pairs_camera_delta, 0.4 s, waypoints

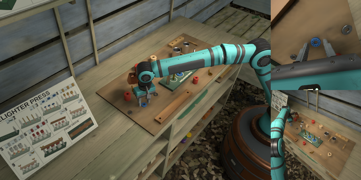R 49 70 1240, 0 71 71, -91 30 -29, 45. Camera 960, 0 -71 -70

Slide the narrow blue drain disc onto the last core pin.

position x=+1 y=+9 z=+9
